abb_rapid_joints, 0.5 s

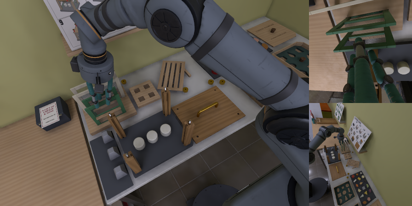R joints 7 -41 53 62 -4 65 -21, 622 327 175, 4 26 -97, 52 -83 -20, 33. Torso joints 855. Base. Camera 192 273 670, 53 -19 -82, -46 -89 -9
MoveAbsJ [6.5,-40.6,53.2,61.7,-4.2,65.2,-21.2], vmax, fine, tool0;
g_MoveTo 32.5;
Set_torso [855.0];
Set_base [0.0,0.0,0.0];

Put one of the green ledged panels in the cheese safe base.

MoveAbsJ [6.5,-41.0,55.9,61.6,-2.8,61.8,-20.4], vmax, fine, tool0;
g_MoveTo 32.6;
